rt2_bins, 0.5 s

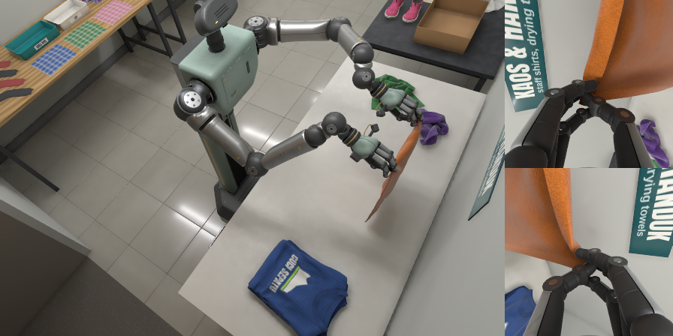R 819 -108 1305, 89 -2 -45, 45 -1 89, 0, tips 0 2 140, 23 -10 141, 0 12 149, -23 -11 141. L 815 129 1298, 90 -2 -44, -44 0 -90, 0, tips 0 -1 141, 23 3 142, 0 -17 151, -23 10 140. Base. Camera 873 -750 2266, -39 37 -84, 82 56 -14

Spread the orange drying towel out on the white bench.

0 120 128 115 130 131 130 255 128 128 128 128 128 128 128 128 128 128 128 128 120 128 115 128 131 131 255 128 128 128 128 128 128 128 128 128 128 128 128 128 128 128
